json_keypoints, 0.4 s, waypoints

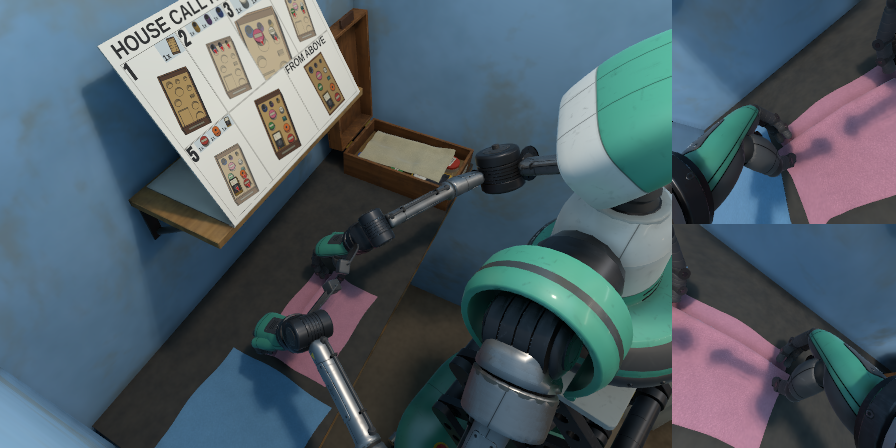R 470 168 40, -6 6 -100, 97 23 -4, 24, tips 15 27 124, 24 66 125, 6 66 126, -10 40 66, -21 39 59. L 421 359 40, -3 -6 -100, -97 -22 4, 24, tips 15 -27 125, 24 -66 126, 6 -66 125, -10 -40 66, -22 -39 60. Base. Camera 33 573 912, 47 -46 -76, -72 -69 -3
{"right": {"points": [476.6, 161.3, 159.2, 448.4, 163.1, 40.6, 490.9, 173.0, 38.7], "thumb": [15.2, 27.4, 123.9], "index": [23.6, 65.9, 125.3], "middle": [6.1, 66.3, 125.5], "ring": [-9.9, 40.2, 66.3], "little": [-21.5, 39.0, 59.5]}, "left": {"points": [424.7, 366.3, 159.4, 400.0, 354.5, 40.5, 442.6, 364.2, 38.7], "thumb": [15.2, -27.3, 124.5], "index": [23.5, -65.8, 125.6], "middle": [6.1, -66.3, 125.1], "ring": [-9.7, -40.2, 66.1], "little": [-21.5, -39.4, 59.6]}, "base": [0.0, 0.0, 0.000]}

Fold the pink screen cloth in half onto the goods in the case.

{"right": {"points": [476.6, 161.0, 138.6, 449.2, 163.1, 19.8, 491.9, 173.1, 18.2], "thumb": [15.4, 27.2, 124.0], "index": [23.6, 66.0, 125.4], "middle": [6.1, 66.3, 125.8], "ring": [-9.9, 40.3, 66.6], "little": [-20.5, 39.1, 59.6]}, "left": {"points": [424.2, 367.1, 138.7, 400.7, 354.9, 19.7, 443.3, 364.5, 18.3], "thumb": [15.3, -27.0, 124.6], "index": [23.3, -65.7, 125.0], "middle": [6.1, -65.7, 124.8], "ring": [-9.7, -40.3, 66.2], "little": [-21.2, -39.7, 58.8]}, "base": [0.1, 0.1, 0.000]}
